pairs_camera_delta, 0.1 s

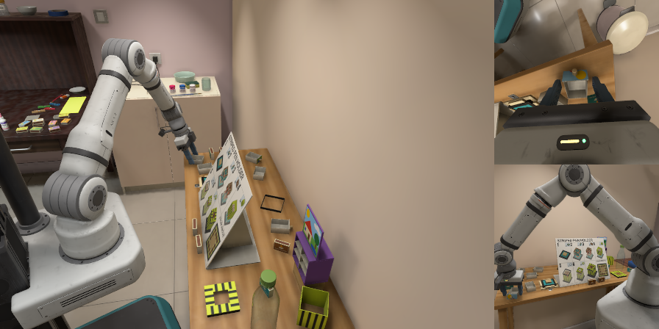R -235 -30 1332, 30 82 49, 9 -54 84, 60. Base. Camera 734, 3 -84 -55

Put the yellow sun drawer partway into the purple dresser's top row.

position x=-1 y=+0 z=+0 rotation rx=+0.0 ry=+0.4 rz=+0.3 grip=-3 | base forward=+0 left=+0 turn_left=+0.0
